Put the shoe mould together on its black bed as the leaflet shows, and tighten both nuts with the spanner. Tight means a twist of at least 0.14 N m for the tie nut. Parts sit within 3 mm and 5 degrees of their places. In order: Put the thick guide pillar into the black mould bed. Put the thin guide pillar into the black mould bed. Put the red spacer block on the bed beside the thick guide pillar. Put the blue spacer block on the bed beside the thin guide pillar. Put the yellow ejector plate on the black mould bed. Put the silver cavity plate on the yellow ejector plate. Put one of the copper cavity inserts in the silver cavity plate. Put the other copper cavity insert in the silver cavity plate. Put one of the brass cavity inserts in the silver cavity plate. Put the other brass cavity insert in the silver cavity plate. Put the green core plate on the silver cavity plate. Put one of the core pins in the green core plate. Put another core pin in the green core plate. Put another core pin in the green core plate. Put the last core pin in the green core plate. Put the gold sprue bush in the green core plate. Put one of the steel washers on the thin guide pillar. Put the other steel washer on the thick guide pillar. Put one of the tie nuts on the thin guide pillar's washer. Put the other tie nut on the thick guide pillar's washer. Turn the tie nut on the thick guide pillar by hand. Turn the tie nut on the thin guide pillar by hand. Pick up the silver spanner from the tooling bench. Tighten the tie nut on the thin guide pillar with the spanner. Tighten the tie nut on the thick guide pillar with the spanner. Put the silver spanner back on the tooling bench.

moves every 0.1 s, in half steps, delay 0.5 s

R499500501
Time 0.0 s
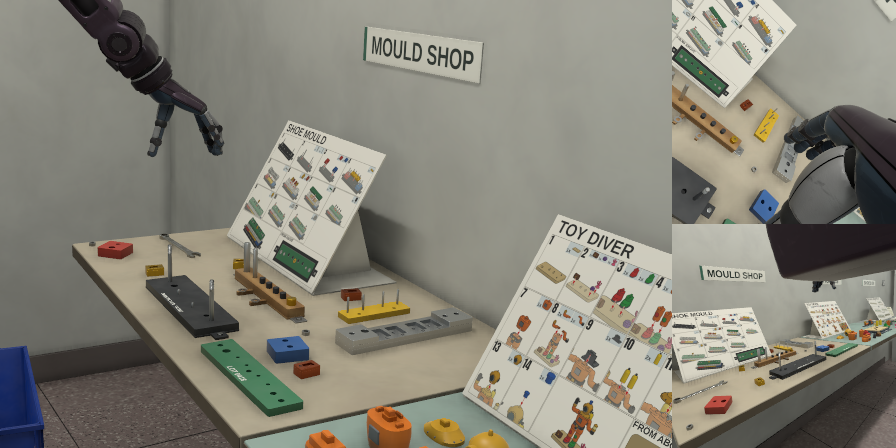C516 R438572603500600500589500546081t513490603i518589604m503590605r489590602l476588586e372483575

hold
R502500496503502497500
R508502485507504493500
R511508473512508489500
R517514465516512485500
R520524462519514482500
R521538467520516481500
R523552478520518481500e494598429
R528562498522520482500e503616434
R532570525520520486500e517626448
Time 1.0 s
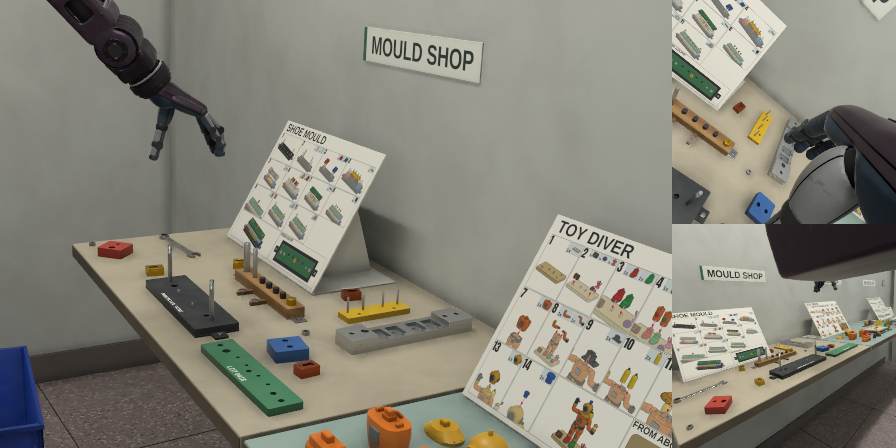C516 R440574599506600506590492542081t513490603i518589604m503590605r489590602l476588586e370489567

R532572555516520491500e534632468
R531570583513518496500e546634487
R524564607508514503500e562626510
R510556628501506510500
R496546641495498515500e578600550
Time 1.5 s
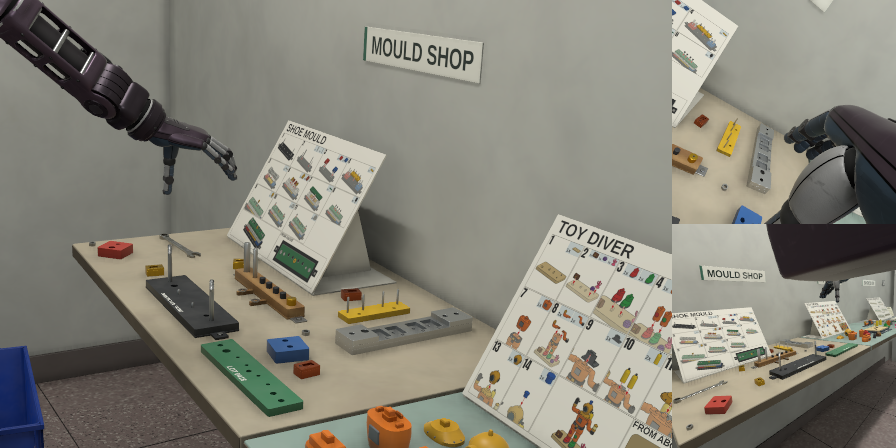C516 R447586593524594523593471523081t513490603i518589604m503590605r489590602l476588586e369515550

R481536647488488519500e580584568
R469520645482480519500e578564577
R456512634478474518500e573542580
R448502617475472515500e564526580
R449494597476470512500e554514575
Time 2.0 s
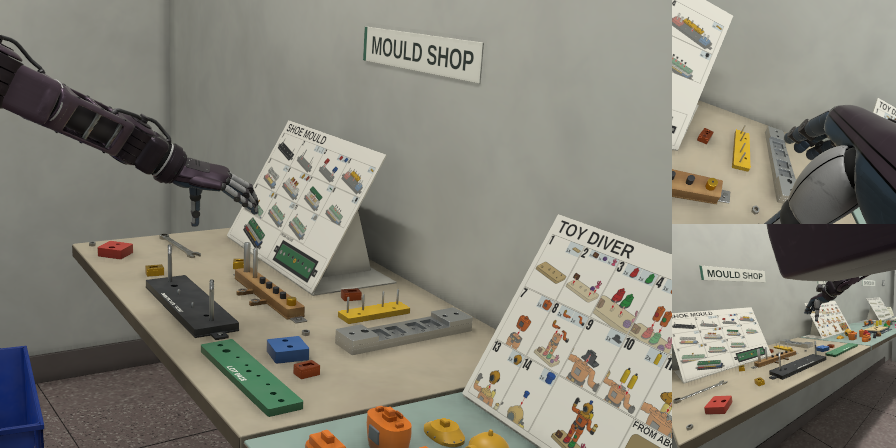C516 R453603619525593527595472510081t513490603i518589604m503590605r489590602l476588586e386546554

R452490578477472508500e543506566
R460490557481476507500
R471490539486482505500
R481494521491490503500
hold
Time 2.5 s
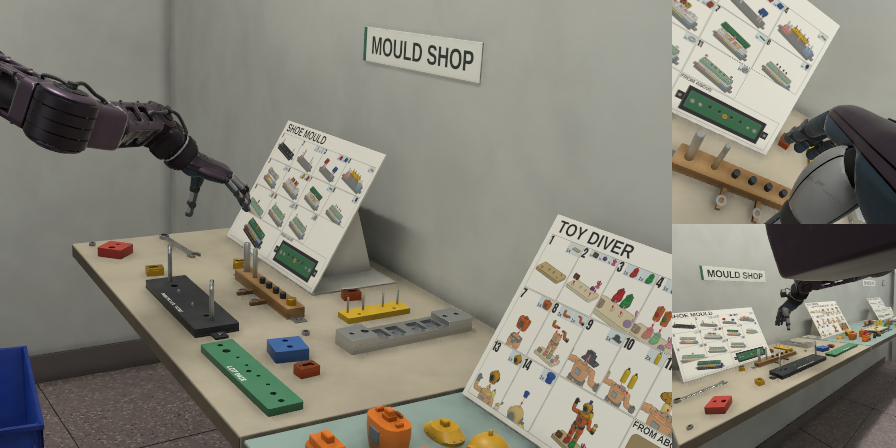C516 R441607655504599511593492536081t513490603i518589604m503590605r489590602l476588586e404557575

hold
R499498501500500500500
hold
hold
R499500501
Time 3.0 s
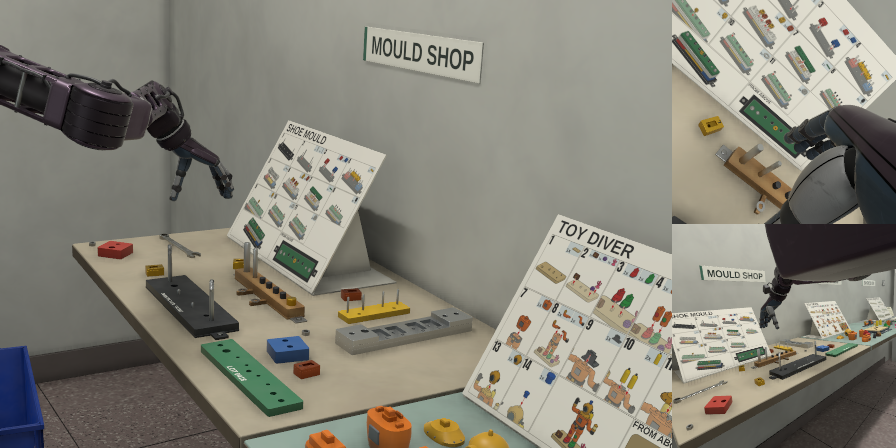C516 R435605663500600500588500548081t513490603i518589604m503590605r489590602l476588586e409557584

hold
R496500501
hold
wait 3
Ri501500500r500493501l500499501
Rm501500500r500468497l501483506
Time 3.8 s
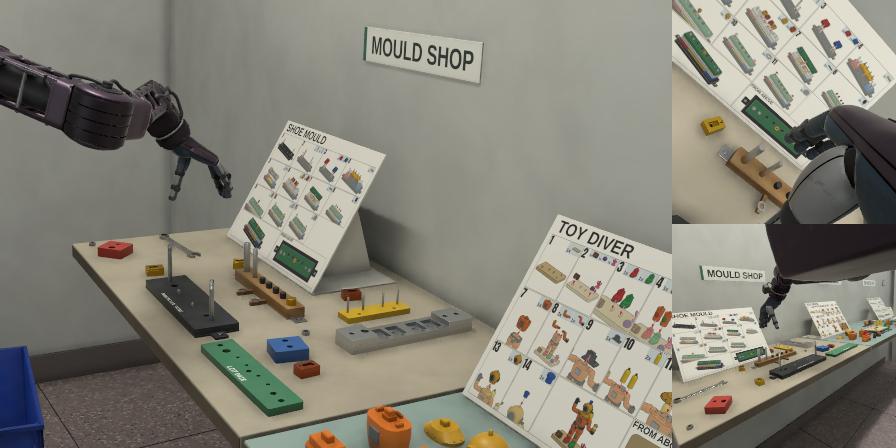C516 R435605663500600500588500548081t513490603i518589604m503590605r489590602l476588586e409558584

Ri502500500m502500500r501447475l505456499
Rr502454458l506447476
Rr502477462l504465460
Rr501495479
Rl500500485
Rr500500495l501500496
R499496501l500500498
R499486501e500484500
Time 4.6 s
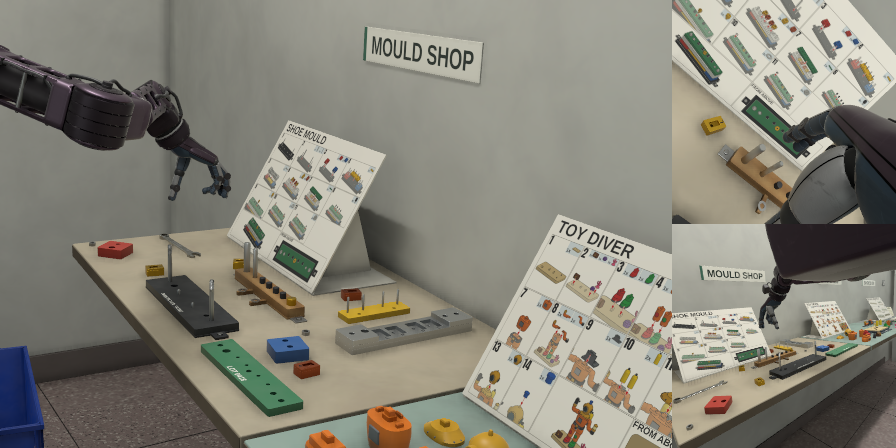C516 R435605663500600500588500548081t513490603i520589604m505590605r491534571l482536576e409558584

R499472501e500470500
R499460501e499458499
R499448501e500452497
R499440501e500450497
R497448503e500454497
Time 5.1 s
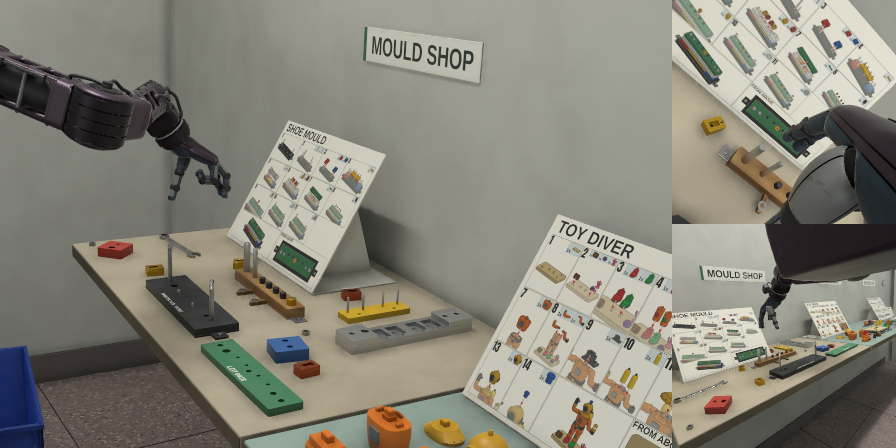C516 R435605663500600500588500548081t513489603i520589604m505590605r492533556l482533551e409556584

R496456501e499456499
R499456501e499454499
R499454501e499454499
R499454501e499454499
R497452500e500452497
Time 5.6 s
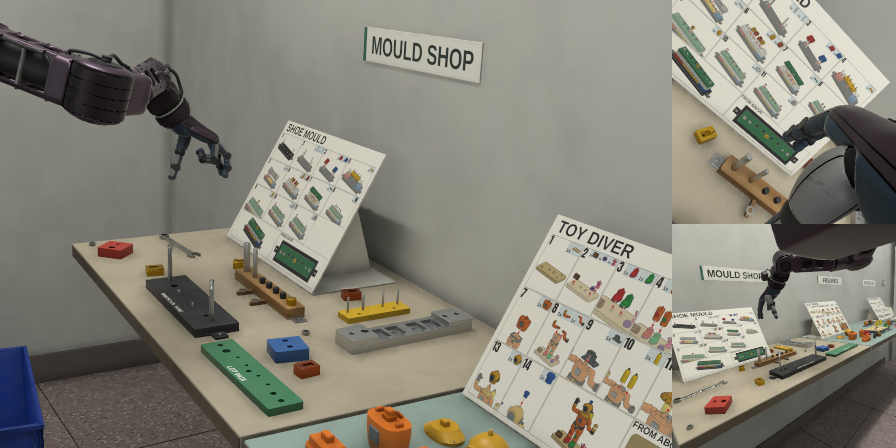C516 R435592663500600500588500548081t513489603i520589604m505590605r492533556l482533551e409545584

R497458500e500458497
R497464503e499464499
R497464503e499462499
R499466501e499460499
R499474501e499468499
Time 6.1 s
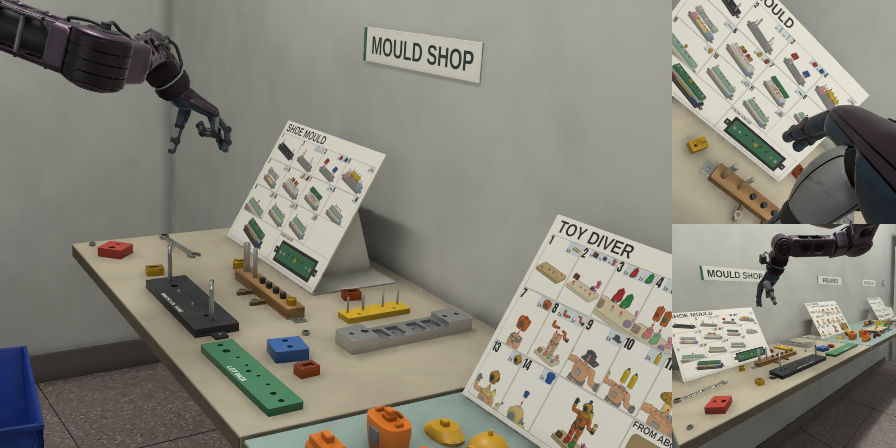C516 R435581663500600500588500548081t513489603i520589604m505590605r492533556l482533551e409532584

hold
hold
hold
hold
hold
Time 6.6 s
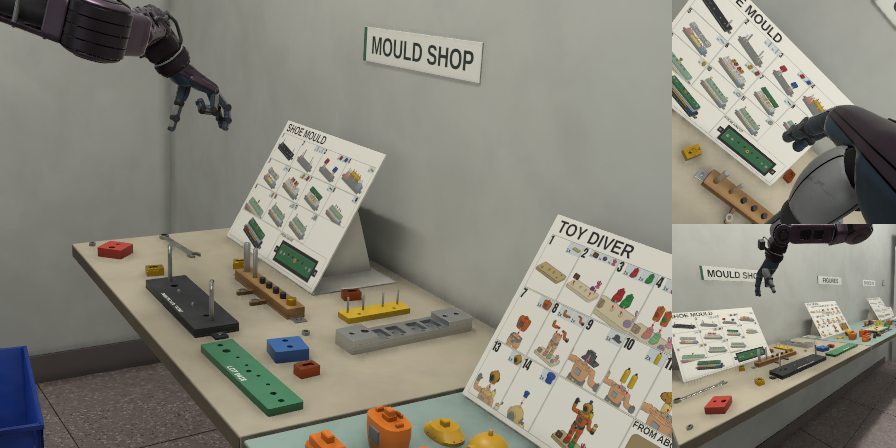C516 R435571663500600500588500548081t513489603i520589604m505590605r492533556l482533551e409523584

R500506503t500506501i500492501m500493500
R505516506t500512501i500485501m500488500
R511524509t500513501m500488500
R514530509t500512500i500489500m500488500
R517538509t500512500i500488500m500488500
R518542510t500513500i500488500m500488500
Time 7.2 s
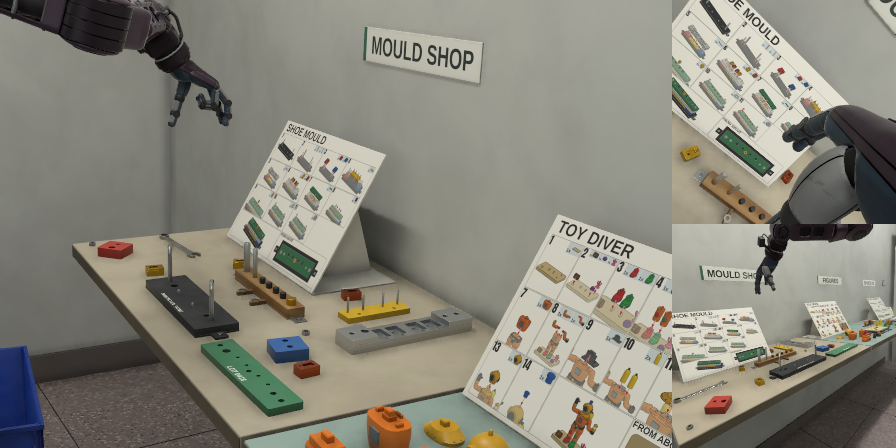C516 R435571663500600500588500548081t513490603i520589604m505589605r492533556l482533551e409523584

R521548513t500513500i500488500m500488500
R525552515t500511500i500495500m500488500
R525554515t500505500i500495500m500495500
R525554515t500503500i500497500m500496500
R525554515t500502499m500498499r500500499
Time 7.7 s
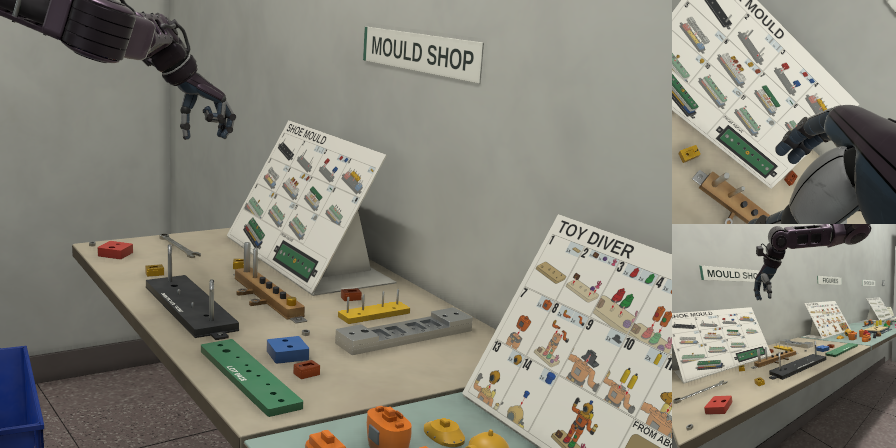C516 R439579665500600500588500548048t513508605i520567606m505570605r492533556l482533551e410527587

R525554515t501512497i499493498m500492498r500500498l501500498e502520531
R524556513t500505499i500497499m500497499r500500499l500500499
R524554513t501511497i500494498m500495498r500501498l500500498
R522556515t499495501i501503501m500503501r500500501l500500501
R521556513r500500501
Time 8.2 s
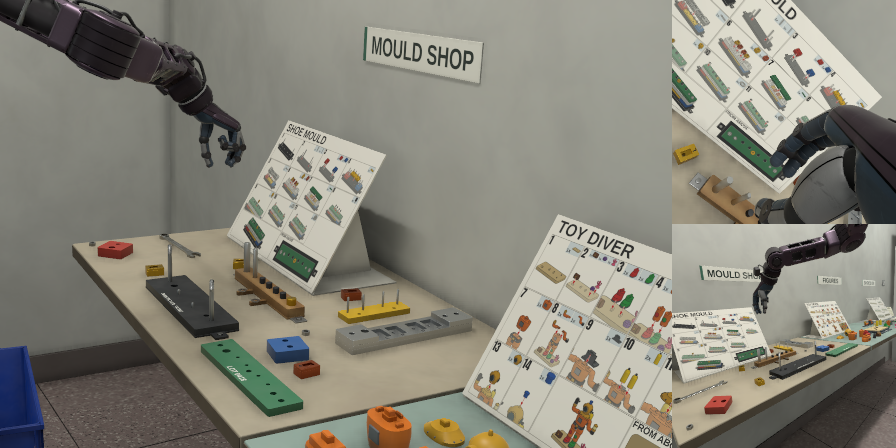C516 R446593669499600500588501548025t513520605i520557606m505558605r492533556l482533551e410534593

R519556512
R518556510
R514552509t500499501i500501500
R508548506m500501500
R504540504
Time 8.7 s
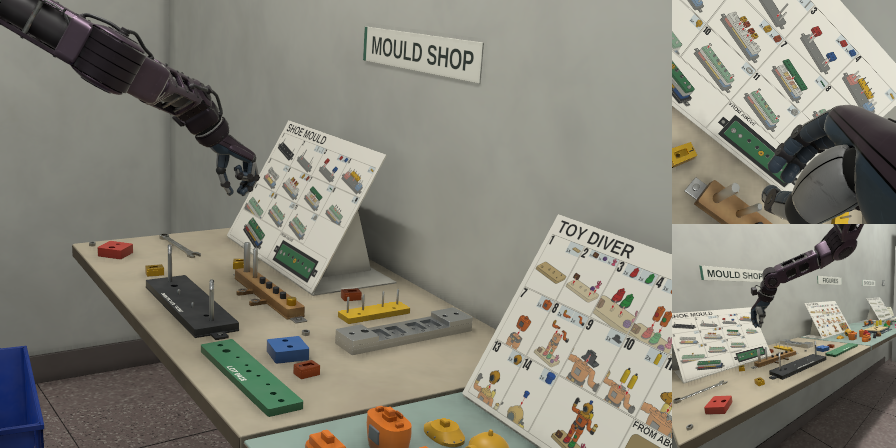C516 R452608672499600500587501548014t513527603i520553605m505554604r492534555l482533549e409540602

R501532501
R499518501
hold
hold
R497498500
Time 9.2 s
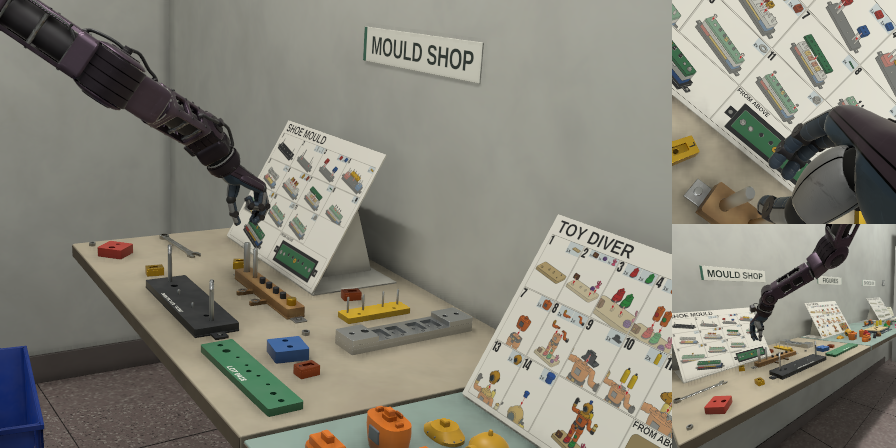C516 R457623674499600500587501548022t512522605i520557605m505557605r492534555l482533550e407547611

hold
hold
hold
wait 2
R499514501500500497500
R500532500e494510520
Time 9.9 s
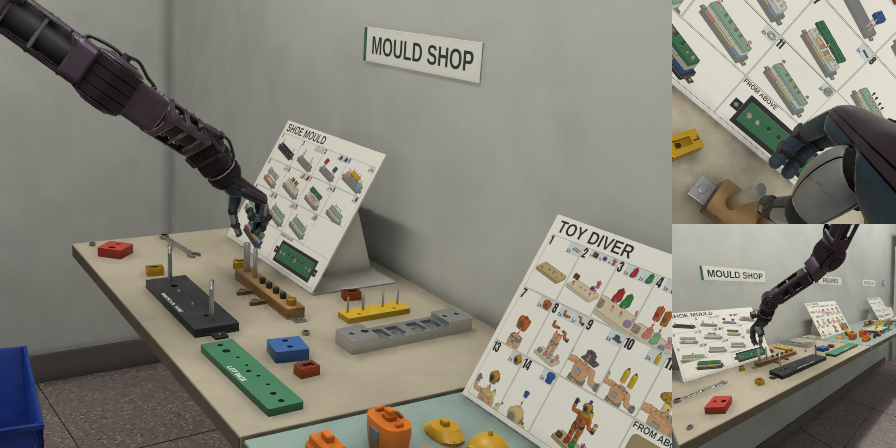C516 R457625674500600500588500548022t512522605i520557605m505557605r492534555l482533550e406548612

R499540501
R500534503
R497528500
R497518500
hold
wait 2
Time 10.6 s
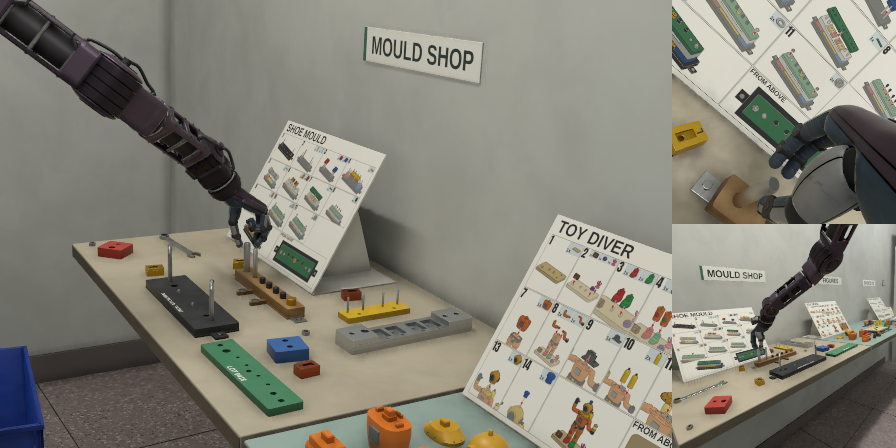C516 R457632674501600500587499548022t512522605i520557605m505557605r492534555l482533550e404551617

R499500499t500506500i500495500m500496500
hold
Rt500506500i500495500m500495500
Rt500505500i500495500m500495500
Rt500505500i500495500m500495500
Rt500502500i500495500m500495500
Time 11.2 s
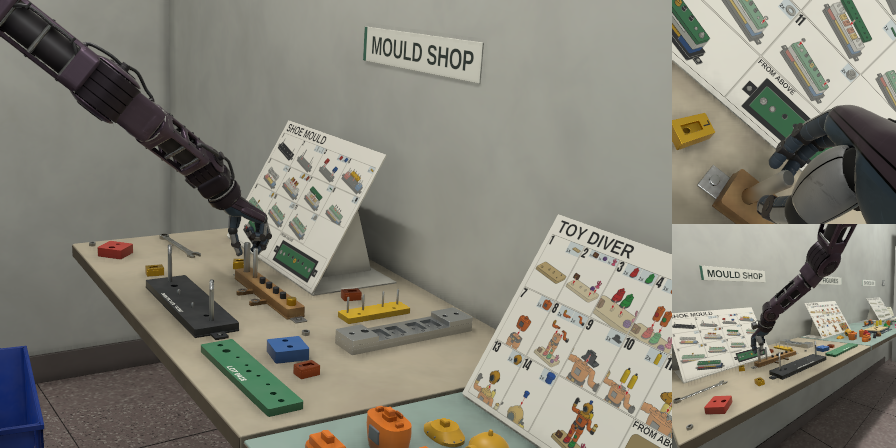C516 R457635674501600500588499548020t512523605i520556605m505556605r492534555l482533550e403552619

R499498501t501500499i499500499m500495500
Rm500495500
Rt501506498i499497499m500500499
Rt500509498i499495499m500500499r500500498l500500498
R497488500m500501499
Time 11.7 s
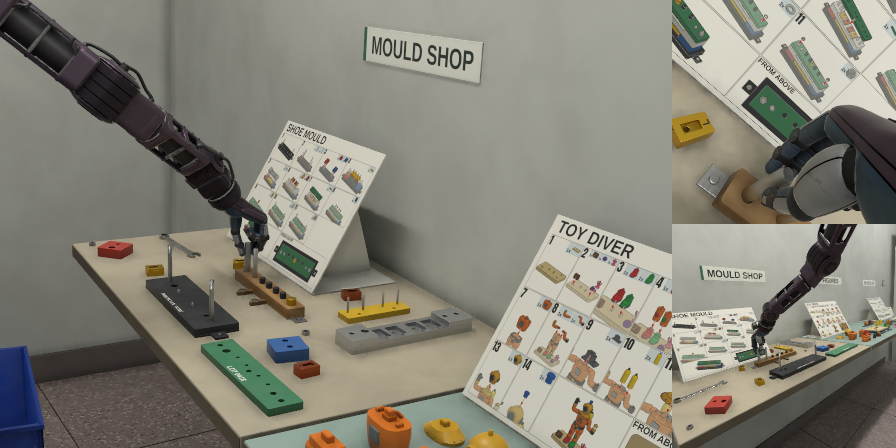C516 R457635674501600500588499548007t512529605i521550606m505549605r492534555l482533550e403552619

R497470500t500507499i499494499m500499500r500500497
R492446497t501506499i500495499m500498499l501500498
R480424491
R460418475
R431432455r500501499l500501499
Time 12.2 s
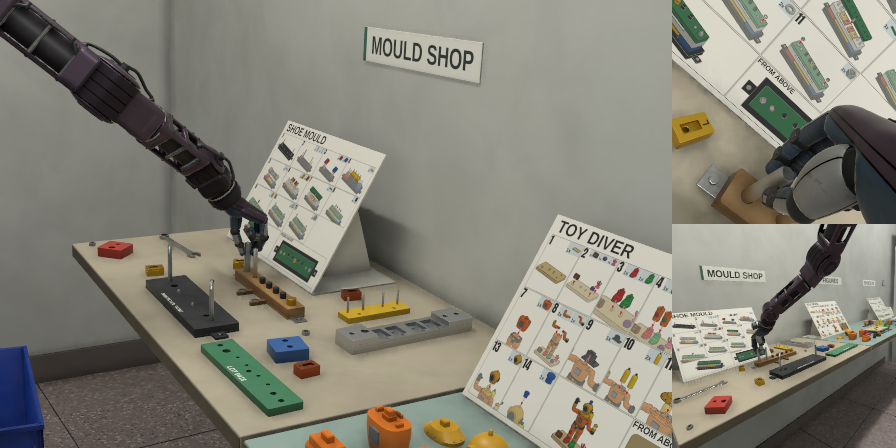C516 R457635674501600500587499548006t512530605i520550606m505547605r492534554l482533549e404552618

R408456441e487476402
R399478433
R397506435
R404536439
R425560452
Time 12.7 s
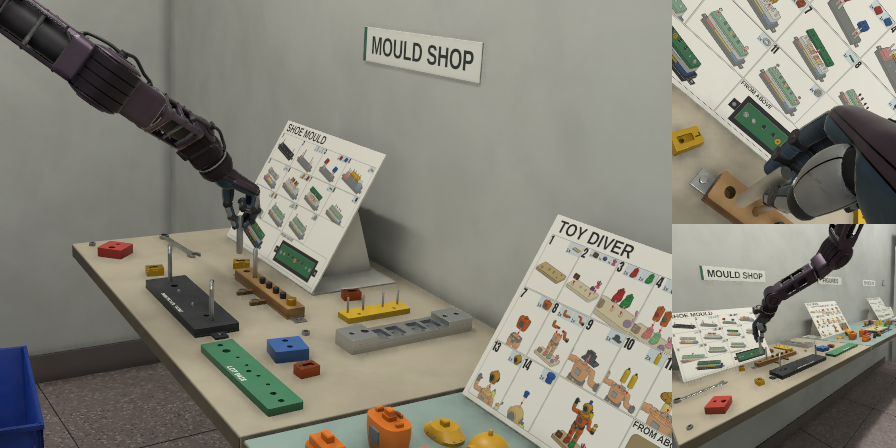C516 R450618669501600500588499548005t511530605i521549606m505547605r492534552l482533547e406545600

R457572475
R480560491500500503500
R493530498
R499508501
hold
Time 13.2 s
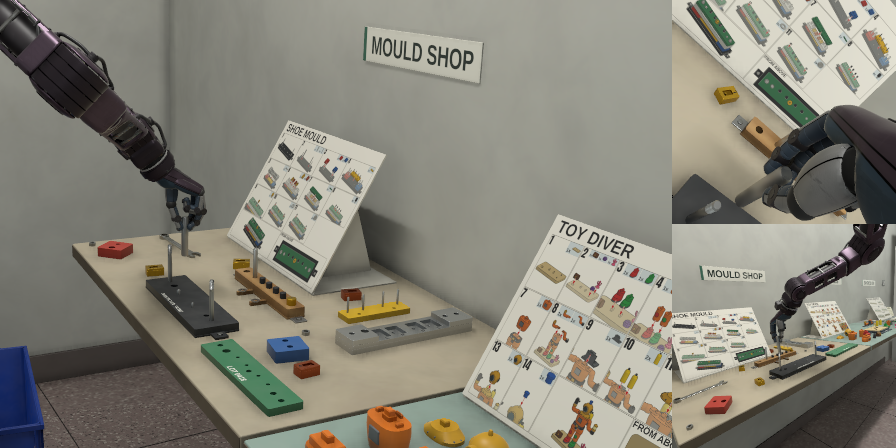C516 R426621653501600500588499548005t511530605i521549606m505547605r492534551l482534546e397546582

hold
R501504499506500500500t503506498i498495498
R504510496511500503500e499496493
R506510495
R506508497
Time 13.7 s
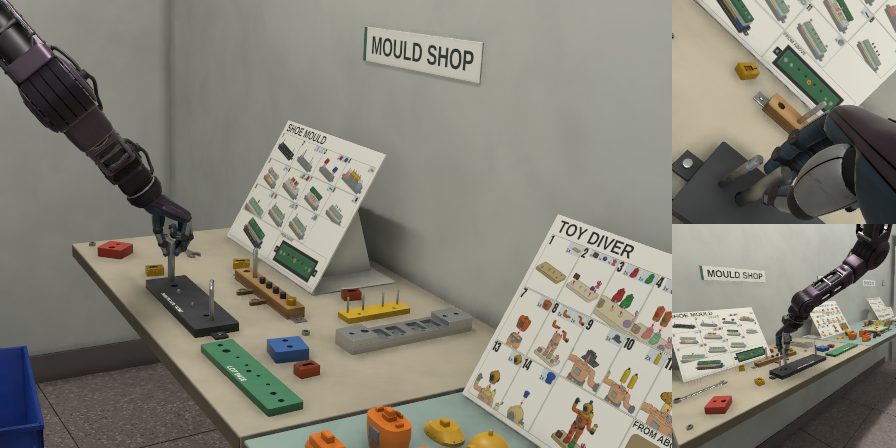C516 R424630652500600500588500548005t511530605i521549606m505547605r492534551l482534546e395550583

R504504502501500499500
R500502503
R499502501
R499502501
R499504501
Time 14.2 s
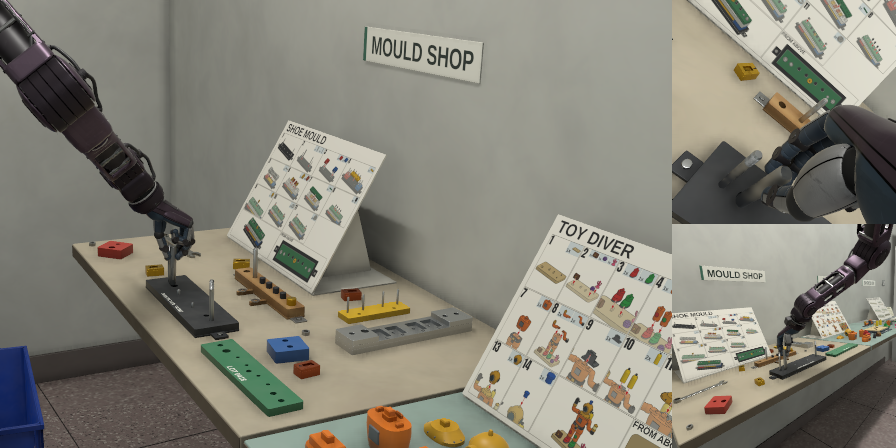C516 R425632651499600505588499548006t512530605i521550606m505547605r492534551l482534546e394550583

R499508501
R499510501t501506498m500500501
R497510500
R497506500
R499502501
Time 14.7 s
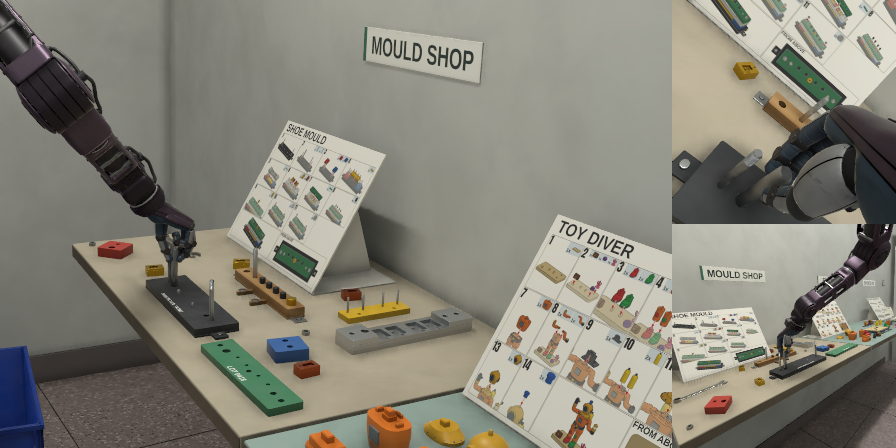C516 R425633651499600506588498548006t512530605i520550606m505547605r492534551l482534546e394551583

hold
R499500501
Rt501506499m500499499
Rt500503499i500497499
Rt500501500i500501500m500500501
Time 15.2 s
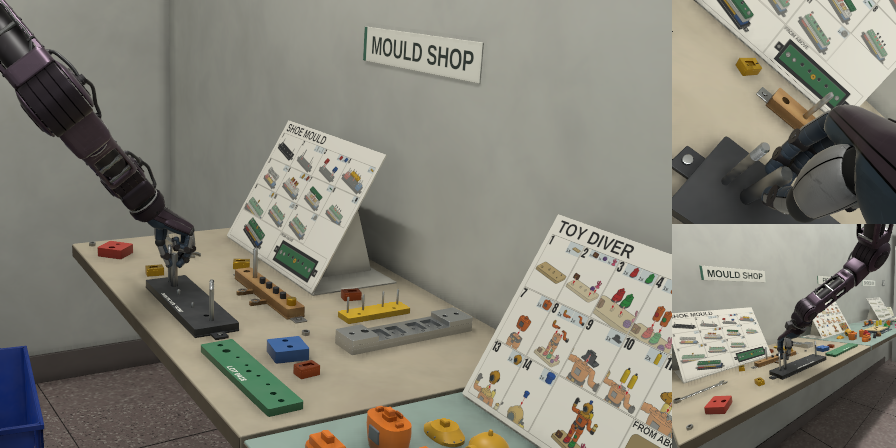C516 R425635651499600506588498548006t512530605i520549606m505547606r492534551l482534546e393552584

Rt500498500i500502500m500503501
Rt500496500i500504500m500505500
Rt501492499i500507499m500510499r500500501l500500501
Rt501495500i499505500m500507500r500500502l500499502
Rm500504500l500499502
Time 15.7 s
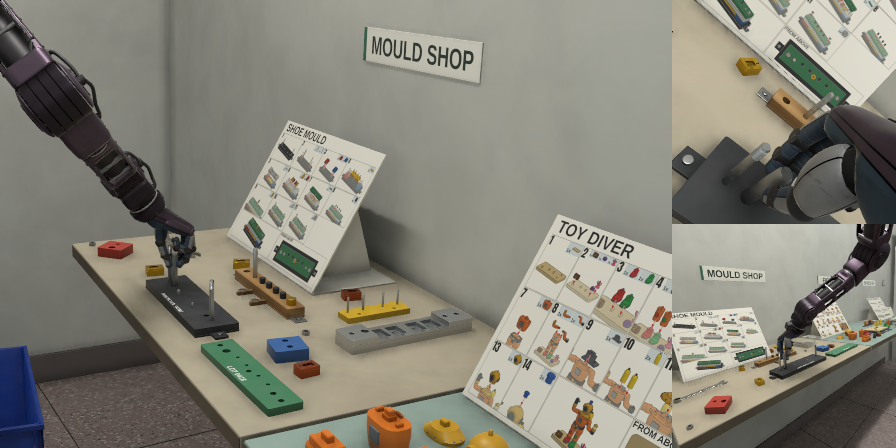C516 R425635651499600506588498548006t512529605i521550606m505547605r492534551l482534546e393552584

Ri499500500r500500502l500499502
R499488501
R499470501r500500502l500500501
R503450503497506500500
R508430506497514500500
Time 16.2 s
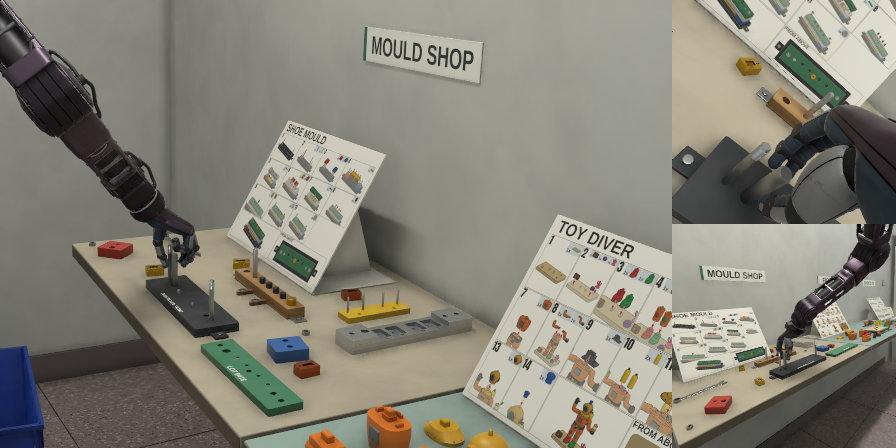C516 R425635651499600506588498548021t512523605i520557606m505556606r492534553l482533548e393552584

R533430515494520500500
R567452530494522500500e534484536
R594472541494520500500e539490559
R605482544494516500500e537494569
R605492544497514500500e532498575
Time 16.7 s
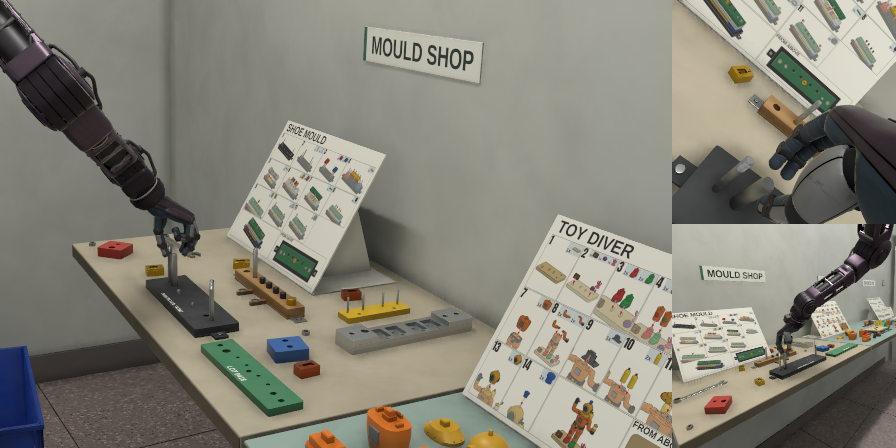C516 R426625652500600505590498544021t513523605i520556605m505556605r492534555l482533549e395548581

R601502543499512499500
R581518534499508499500
R552540523499506499500
R524542511
R506524503
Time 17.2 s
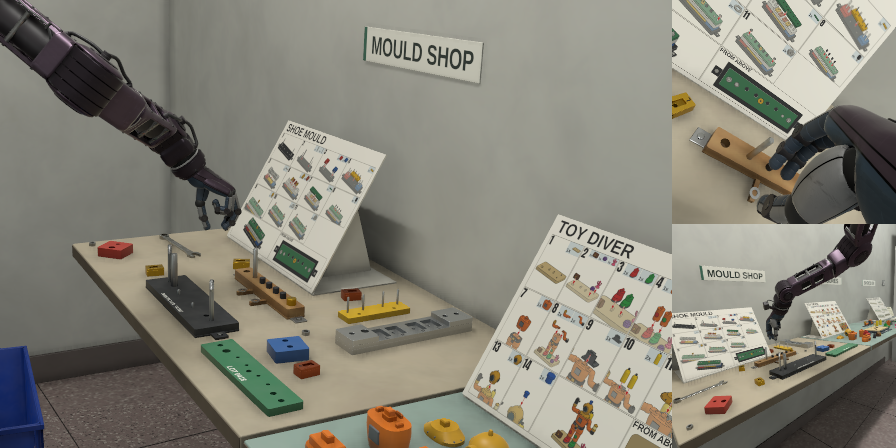C516 R449618661500600501596500529021t513523605i520556605m505556605r492534555l482533549e404546596

R497506500499500499500
hold
hold
R499500501
hold
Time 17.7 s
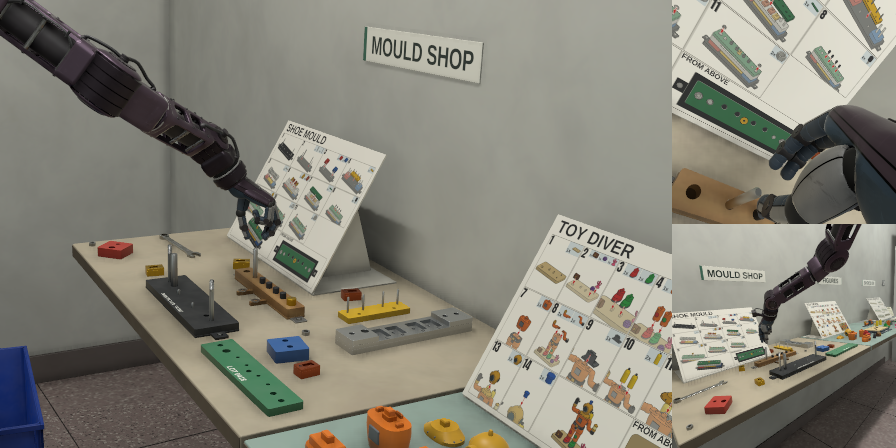C516 R462625666500600500597500524021t513523605i520556605m505556605r492534555l482533549e406549610

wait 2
R497516500t500501500i500499500m500499500
R497532500501500499500
R496538501
R497534500
R499526501
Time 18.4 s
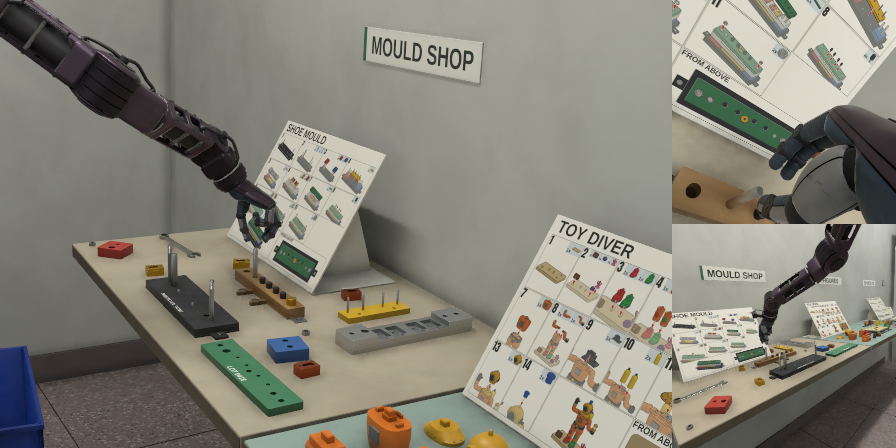C516 R462625666500600499597500524021t513523605i520556605m505556605r492534555l482533549e405549611

R497518500
R497508500
R497502500
hold
hold
